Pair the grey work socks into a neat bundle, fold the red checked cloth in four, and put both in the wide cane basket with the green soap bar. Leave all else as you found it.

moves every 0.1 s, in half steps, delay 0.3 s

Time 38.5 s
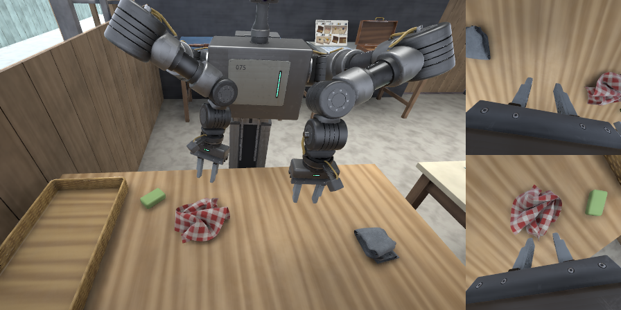C538 R487638393481595477411493545034e469529390 L556625362501600500400501501043e607532388

R509562506494508500500e547562494
R498538499e514538493
R498516499
hold
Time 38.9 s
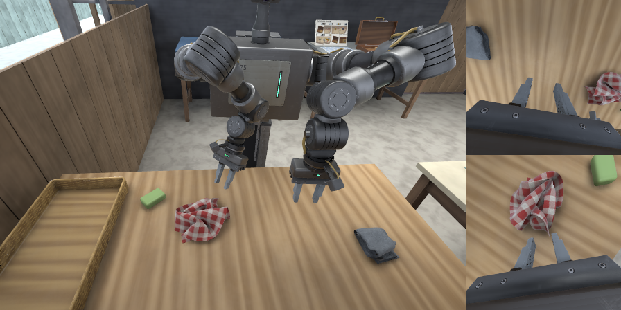C538 R496652398472590467423499564034e494544391 L556625362501600500400501501043e607532388

hold
hold
R496520493e483530485
R493540488e473558476
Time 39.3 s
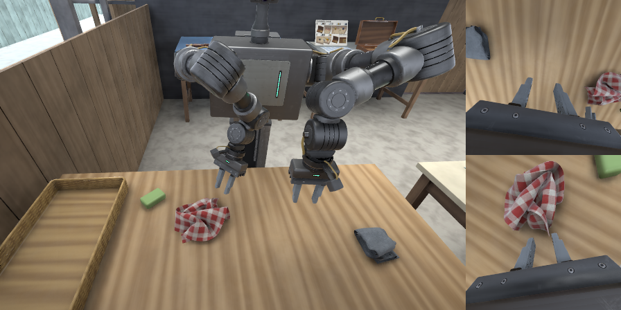C538 R496655398472590466423500564034e494546390 L556625362501600500400501501043e607532388

R489552485e473566476
R488548484
R488544484
R489538487498500499483
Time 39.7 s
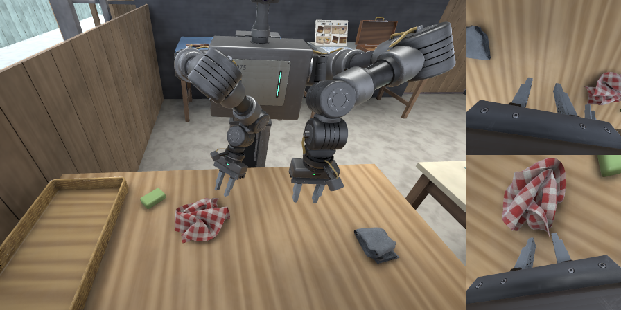C538 R495660397472590467423499564034e491555387 L556625362501600500400501501043e607532388

R489522495
R488508505500500500466
R489500510
R489498510
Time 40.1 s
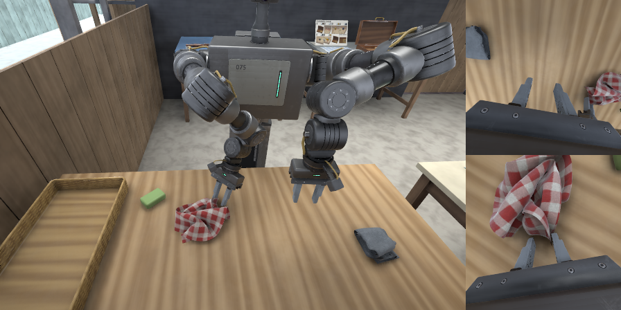C538 R493669394472590466423500564029e488562385 L556625362501600500400501501043e607532388

hold
hold
hold
R500468494505500497500
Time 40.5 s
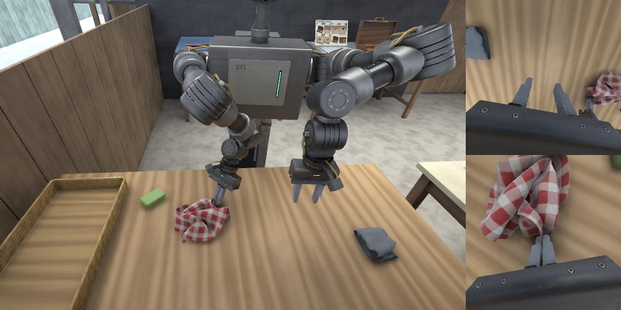C538 R491669395472590466423500564002e488562385 L556625362501600500400501501043e607532388

R500434485508498492500
R500404477513498489500
R500396477513498489500
R500390475515496489500e405384523
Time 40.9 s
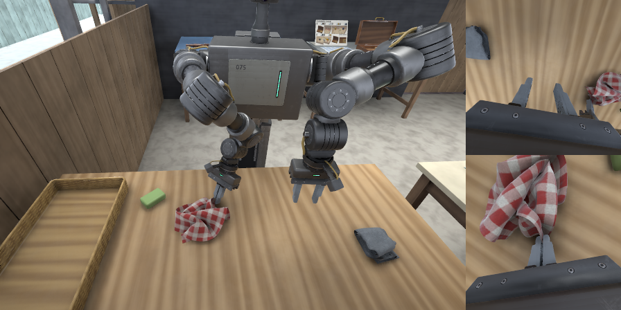C538 R491665394473591468423499564002e483556385 L556625362501600500400501501043e607532388

R502388476515496489500
R503386474515496489500
R503386474513498491500 L499498502499504504500
R499386473513496491500 L497488505497524518500
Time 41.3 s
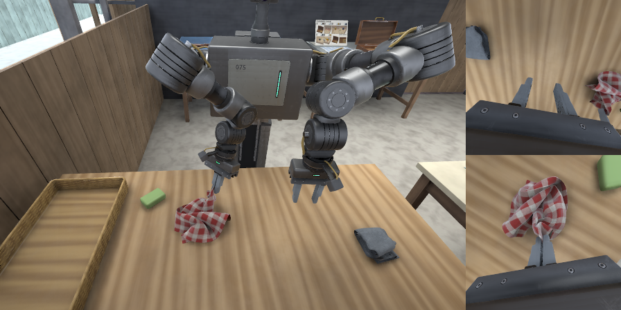C538 R491645390480595476421499562002e464533388 L556625362501600500400501501043e607532388

R501386471513496491500 L496476509492548537500
R503386472510496492500e447436552 L496466514487566550500
R506384470510496492500e463438554 L496462515480572555500
R504382470510494494500 L494460517471572556500
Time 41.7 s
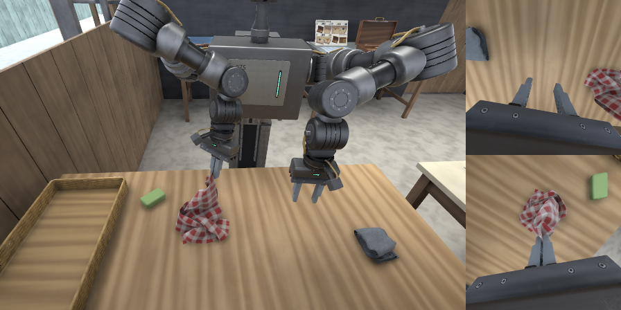C538 R490619384488598486420499560002e447518397 L555623363489599499402490517043e616533390

R500384467510494494500 L490460516464570557500
R498384467508494494500 L488460515458566557500
R499382465508494494500 L490462514452562556500
R500382467508494494500e525450546 L492462514444556556500e589566556
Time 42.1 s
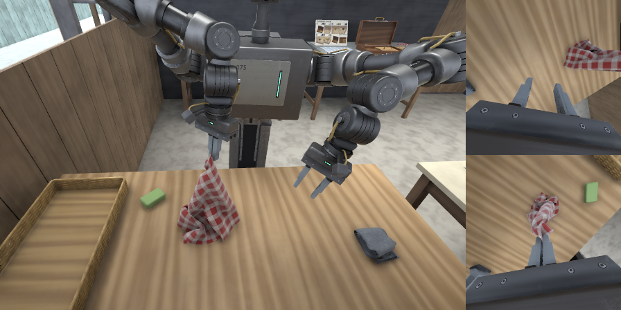C538 R491596378493599492418499557002e442507407 L554616366452588496431465564043e641540398

R502386469508494494500e546442553 L494462515440552555500
R501396471505494495500e555448550 L494464517439544552500
R500412475505496495500e554464537 L494468515445534546500
R500448485 L496480509463520530500
